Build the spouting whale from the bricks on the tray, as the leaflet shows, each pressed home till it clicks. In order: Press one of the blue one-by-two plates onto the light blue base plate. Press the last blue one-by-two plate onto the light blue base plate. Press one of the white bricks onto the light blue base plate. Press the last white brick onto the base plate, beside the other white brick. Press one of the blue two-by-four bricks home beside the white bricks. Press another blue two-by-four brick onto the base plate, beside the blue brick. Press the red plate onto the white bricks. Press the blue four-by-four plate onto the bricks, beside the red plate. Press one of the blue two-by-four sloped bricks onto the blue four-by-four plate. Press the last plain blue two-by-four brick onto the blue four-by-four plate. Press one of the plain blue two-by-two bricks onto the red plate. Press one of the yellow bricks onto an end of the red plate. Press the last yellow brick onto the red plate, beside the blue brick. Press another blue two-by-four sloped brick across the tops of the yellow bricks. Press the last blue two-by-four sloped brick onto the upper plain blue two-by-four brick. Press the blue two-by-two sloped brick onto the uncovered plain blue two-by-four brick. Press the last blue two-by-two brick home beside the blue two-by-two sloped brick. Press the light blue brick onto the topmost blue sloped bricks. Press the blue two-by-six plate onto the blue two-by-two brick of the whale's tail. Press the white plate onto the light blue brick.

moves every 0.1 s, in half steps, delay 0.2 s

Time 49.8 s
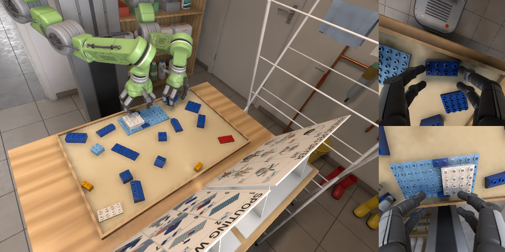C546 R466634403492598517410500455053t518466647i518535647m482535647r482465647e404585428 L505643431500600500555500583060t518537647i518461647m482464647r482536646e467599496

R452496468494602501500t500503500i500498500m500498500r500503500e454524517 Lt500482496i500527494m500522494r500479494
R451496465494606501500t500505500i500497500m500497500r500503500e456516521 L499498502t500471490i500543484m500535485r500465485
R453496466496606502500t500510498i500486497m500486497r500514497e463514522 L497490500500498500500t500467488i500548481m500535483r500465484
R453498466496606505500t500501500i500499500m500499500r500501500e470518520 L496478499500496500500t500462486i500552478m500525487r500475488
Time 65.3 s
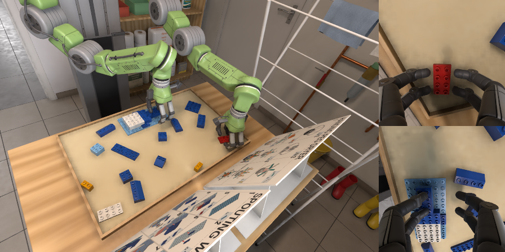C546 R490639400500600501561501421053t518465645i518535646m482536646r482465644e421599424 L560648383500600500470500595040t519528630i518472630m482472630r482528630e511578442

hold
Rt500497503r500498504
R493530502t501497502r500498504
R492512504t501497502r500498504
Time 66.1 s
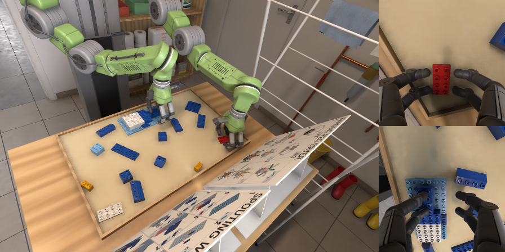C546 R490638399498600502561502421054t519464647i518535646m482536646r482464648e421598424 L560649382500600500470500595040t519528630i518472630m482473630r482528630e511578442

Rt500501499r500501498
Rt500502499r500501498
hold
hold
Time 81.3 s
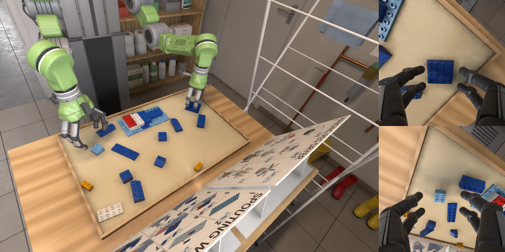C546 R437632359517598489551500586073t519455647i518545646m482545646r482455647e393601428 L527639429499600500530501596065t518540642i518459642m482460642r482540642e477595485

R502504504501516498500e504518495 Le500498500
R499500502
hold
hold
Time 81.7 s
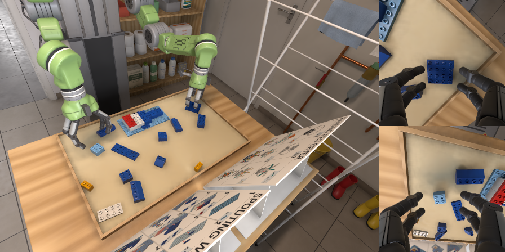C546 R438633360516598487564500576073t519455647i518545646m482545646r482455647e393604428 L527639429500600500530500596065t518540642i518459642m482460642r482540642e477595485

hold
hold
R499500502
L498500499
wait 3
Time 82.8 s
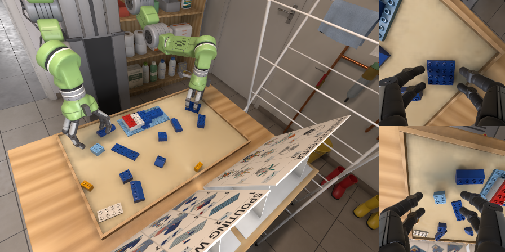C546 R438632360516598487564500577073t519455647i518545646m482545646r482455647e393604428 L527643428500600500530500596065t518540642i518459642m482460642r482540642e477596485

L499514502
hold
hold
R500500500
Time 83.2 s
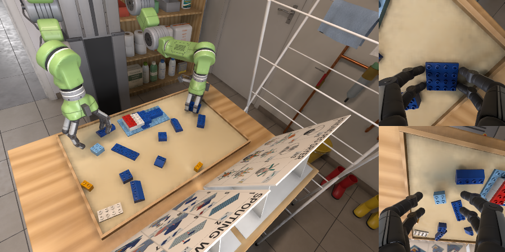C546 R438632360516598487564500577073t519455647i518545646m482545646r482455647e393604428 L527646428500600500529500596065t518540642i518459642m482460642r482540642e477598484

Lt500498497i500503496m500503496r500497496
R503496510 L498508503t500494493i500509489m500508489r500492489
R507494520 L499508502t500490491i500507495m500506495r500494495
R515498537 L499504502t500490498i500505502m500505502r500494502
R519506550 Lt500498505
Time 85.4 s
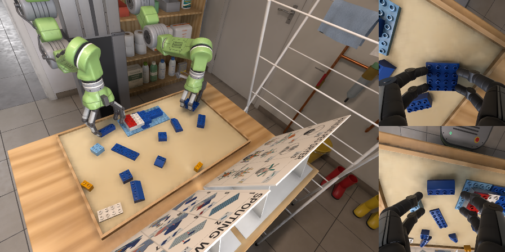C546 R445636376515598487564500576073t519455647i518545646m482545646r482455647e388606436 L520640424500600500554500584051t518534637i518467637m482467637r482534637e475594484

L423480459499588502500
L423482459499588502500
L423486459499588502500
L423492459499588502500
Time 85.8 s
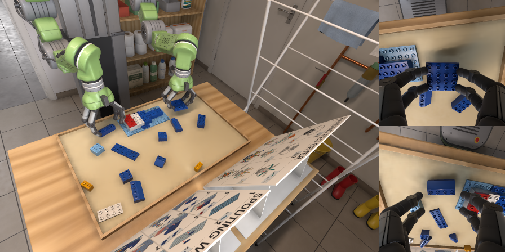C546 R445636376515598487564500576073t519455647i518545646m482545646r482455647e388606436 L504636415500600500594500535051t518534638i518467637m482466637r482534638e472590483

L423496459499588502500
L423498459500588500500
L425500460499584502500
L434500464499576502500
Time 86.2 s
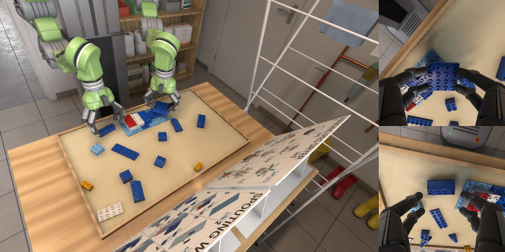C546 R445636376515598487564500576073t519455647i518545646m482545646r482455647e388606436 L488635406500600501595500470051t518534638i518467637m482466637r482534638e470587478

L444502472499564502500e490486480
L460502479497544500500
L477504490497526500500i500503500m500504499r500495498
L490502497499512502500
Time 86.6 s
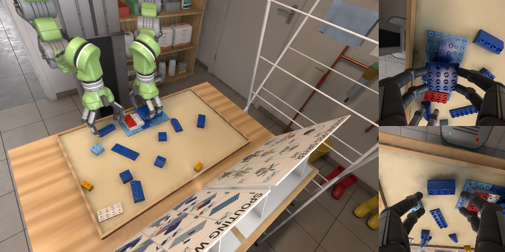C546 R445636376515598487564500576073t519455647i518545646m482545646r482455647e388606436 L474635398500600501567501426051t518534638i518467637m482466637r482534638e468585473

L497500500
hold
Lt500496497i500506497m500507497r500493497
Lt500495497i500507497m500508497r500492497
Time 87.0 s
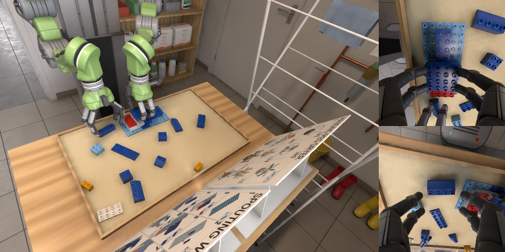C546 R445636376515598487564500576073t519455647i518545646m482545646r482455647e388606436 L472636397500600500561500421051t518534638i518466638m482466637r482534637e468585473

Li500509497m500510497r500491497
R497496498 Lt500494498i500510497m500511497r500490497
R495494491 Lt500493498i500511497m500512497r500489497
R490492480 L499504502t500492498i500512497m500513497r500487497
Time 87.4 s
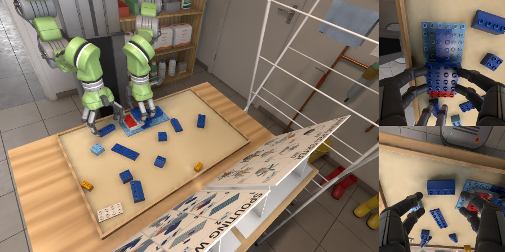C546 R445636376515598487564500577073t519455647i518545646m482545646r482455647e388606436 L472636397500600500561500421052t518534636i518466637m482466637r482534636e468585473

R484490468 L498514499t500491497i500513496m500514496r500486496
R484492468 L497518498
R488496476 L497510498t500490496i500515495m500516495r500484495
R493500487 L497502500
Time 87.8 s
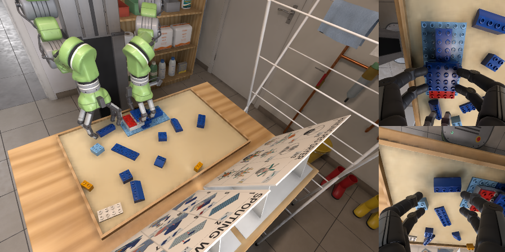C546 R443634371515598487564500576073t519455647i518545646m482545646r482455647e390605433 L472638396500600500561500421052t518534637i518466637m482466637r482534636e468586473

L499502502t500488496i500517495m500518495r500482495
L499506502
L499510502
L500520503
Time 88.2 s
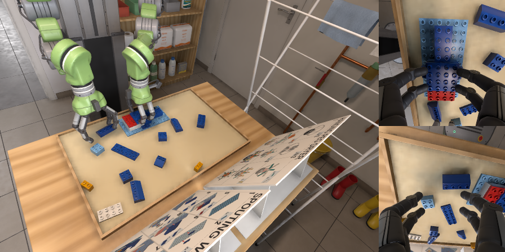C546 R442634368515598487564500577073t519455647i518545646m482545646r482455647e391605432 L472639396500600500561500421052t518534637i518466637m482466637r482534636e468586472

L500530503t501491496i500514496m500515495r500485495
L499538504t500495498i500510497m500510497r500491497
L499546504t500497499i500508498m500508498r500493498
R501502496 L499546504
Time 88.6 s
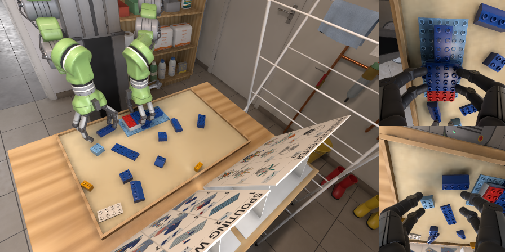C546 R441634369515598487564500577073t519455647i518545646m482545646r482455647e391605432 L472639396500600499561499421052t518533635i518465636m482465636r482534636e468587472

L499542504t500496501i500510500m500510499r500491499
L499530504
L499510504t500494501i500512500m500512500r500489499
L499502504t500493500i500513497m500514497r500487496
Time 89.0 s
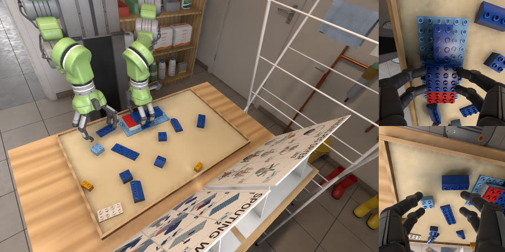C546 R441634369515598487564500577073t519455647i518545646m482545646r482455647e391605432 L472640396500600498561499421053t518534634i518465634m482465634r482534635e468587472

L500502503t500491496i500514495m500514495r500485494
hold
hold
hold
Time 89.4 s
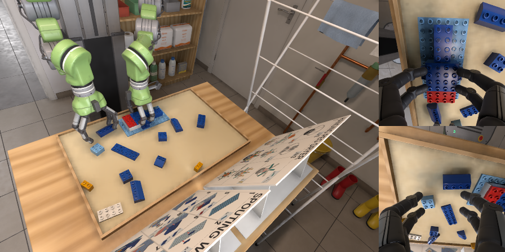C546 R442634368515598487564500576073t519455647i518545646m482545646r482455647e391605432 L472640396500600500561500421052t518534635i518466635m482465635r482534635e468587472

hold
hold
R500498503
hold
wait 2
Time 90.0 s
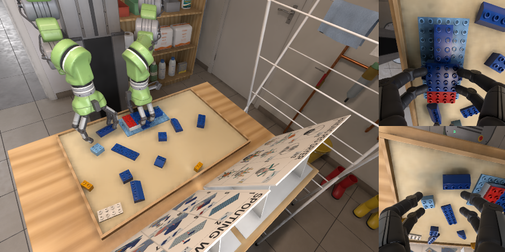C546 R442634368515598487564500576073t519455647i518545646m482545646r482455647e391605432 L472640396500600500561500421052t518534634i518466635m482466635r482535635e468587472

L500500503t500492499i500513497m500513497r500487497
Lt500497504i500505502m500506502r500494502
L500498503t500504508i500496507m500496507r500503507
L500496503t500506508i500493508m500493508r500507508
R502500501 L499482504t500507505i500491506m500491506r500509506
R503498502 L502466504t500508503i500495503m500495503r500505503
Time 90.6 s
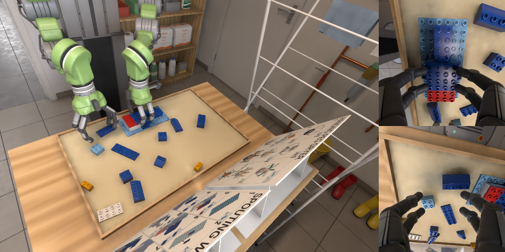C546 R442634368515598487564500576073t519455647i518545646m482545646r482455647e391605432 L472639396500600500561500421055t518533640i518462641m482462641r482537641e468587472

R507492508 L516464505499504502500t500504500i500499500m500499500
R513488520 L533476510500510500500t500501500r500499500
R525484537 L557486521500518500500i500501500e513496510
R539482551 L579488528500524500500t500501501e517504513
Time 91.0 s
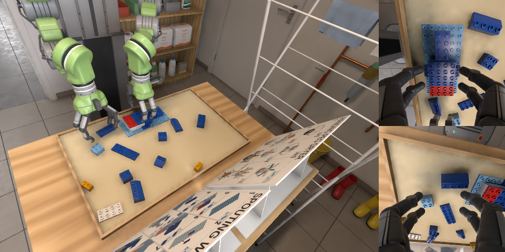C546 R443633369515598487564500576073t519455647i518545646m482545646r482455647e391604433 L475633397500600500558500419067t518541643i518458643m482458643r482542644e469584473

R553486566 L599490536500530500500e520502513
R558492575 L609494539500534500500e523502510
R555496570 L614496539501534498500e525498507
R544500557 L614496539500534497500e526500502
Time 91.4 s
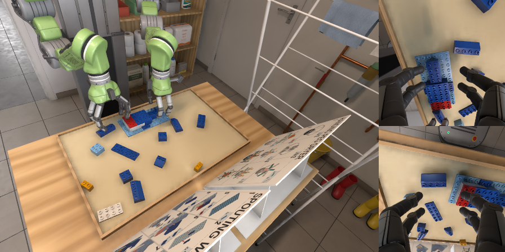C546 R454630382515598487565501576073t519455647i518545646m482545646r482455647e391604434 L495631404499600500540500408067t518542644i518458644m482458643r482542644e473584476

R529504540e506502499 L612496538500536497500e530498498
R518508526e500504503 L612498538500536497500
R507506513e499502502 L612498538501536498500
Re499502502 L610500537501534498500
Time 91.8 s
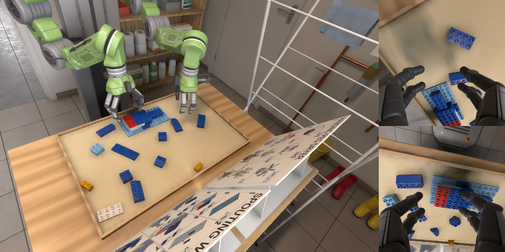C546 R461631392515598487565500576073t519455647i518545646m482545646r482455647e392605434 L520631412499600500515500401067t518542644i518458644m482458643r482541644e479583476

L598500533500530497500
L582502528500526497500
L555502520500518497500
L533502513500512497500
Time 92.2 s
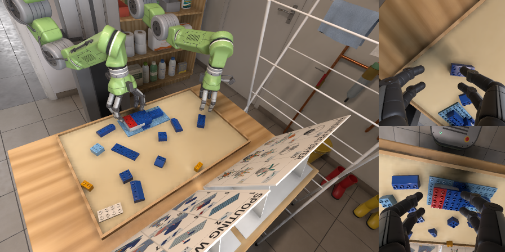C546 R461632392515598487564500576073t519455647i518545646m482545646r482455647e392605434 L541631419499600500492500400067t518542644i518458644m482458643r482541644e488580474

L514500505
L502498501
hold
hold
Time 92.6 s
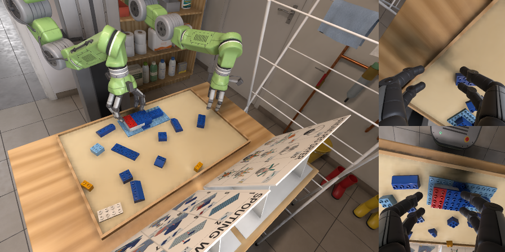C546 R461632392515598487564500576073t519455647i518545646m482545646r482455647e392605434 L546632421500600500487500401067t518542644i518458644m482458643r482541644e491580473

hold
hold
hold
R497498500
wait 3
Lt500501501i500498501m500499501r500502501
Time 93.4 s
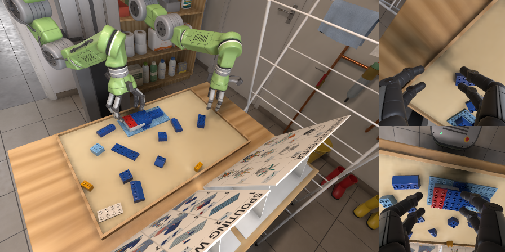C546 R461631392515598487564500576073t519455647i518545646m482545646r482455647e392605434 L546632421500600500487500401068t518542644i518458644m482458643r482542644e490580473

Lt500509503i500491503m500491503r500509503
Lt500517504i500479504m500479504r500521504
Lt500524503i500477503m500473503r500525503
Lt500520501i500478500m500478501r500522500
Lt500512499m500488499
Lt500508498
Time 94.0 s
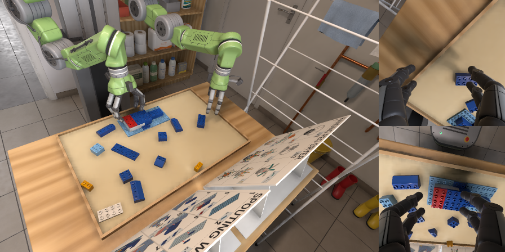C546 R461631392515598487564500576073t519455647i518545646m482545646r482455647e392605434 L546632421500600500487500401119t518567648i518432648m482430647r482569648e490580473

hold
Lt500502500
hold
Lt500499500 B501496500
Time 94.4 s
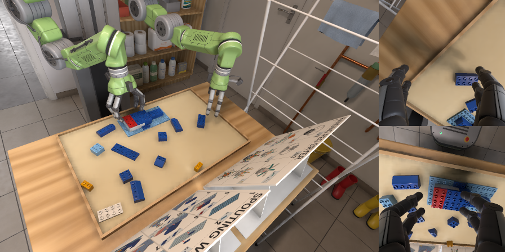C546 R461631392515598487564500576073t519455647i518545646m482545646r482455647e392605434 L546632421500600500487500401126t518575646i518426647m482426647r482574647e490580473

B502484500
R497500498 B505468500
B506458500
B507456499
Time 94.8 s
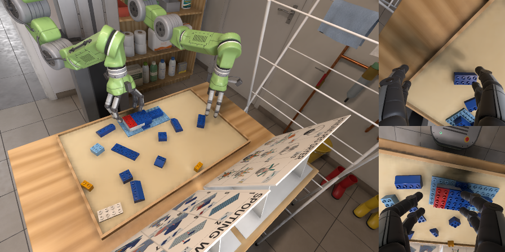C546 R458631388514598487564501576073t519455647i518545646m482545646r482455647e387605429 L543632417499600499487499401126t518574646i518426647m482426647r482574647e486580468

B505464499
B503478500
hold
hold
